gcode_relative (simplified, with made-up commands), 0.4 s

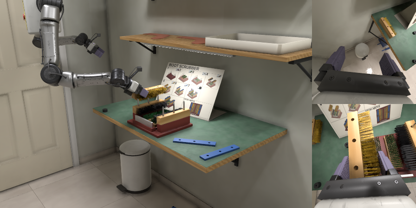R 430 -463 175, 77 21 -60, 26 -97 0, 69. L 398 288 286, 72 -26 -64, -35 -94 0, 92. Base. Camera -114 -1994 638, 36 88 -31, 92 -39 -3

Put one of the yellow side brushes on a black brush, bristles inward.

T1 G91 G1 X0.0 Y-0.1 Z-32.5 A0.0 B0.0 C0.0 S56.7
